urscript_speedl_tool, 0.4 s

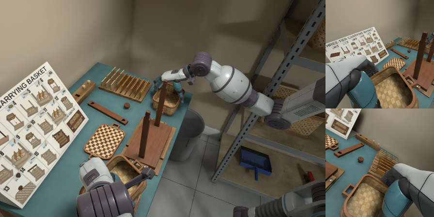R 131 733 858, -1 100 0, -90 -1 43, 119, tips 23 -25 147, 29 114 155, 5 114 155. L -57 609 305, 24 94 26, 73 0 -68, 119, tips 23 24 147, 30 -117 154, 6 -115 154. Base. Camera 795, 10 69 71, 99 -15 0

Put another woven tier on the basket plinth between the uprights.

speedl(in_tool([0.059, 0.051, -0.165, 0.01, -0.01, -0.03]), a=5) # right
rq_move(33) # right
set_thumb([0.000, 0.000, 0.000]) # right
set_index([0.000, 0.000, 0.000]) # right
set_middle([0.000, 0.000, 0.000]) # right
speedl(in_tool([0.000, 0.000, 0.000, 0.00, 0.00, 0.00]), a=5) # left
rq_move(31) # left
set_thumb([0.000, 0.000, 0.000]) # left
set_index([0.000, 0.000, 0.000]) # left
set_middle([0.000, 0.000, 0.000]) # left
set_base([0.000, 0.000, 0.000])
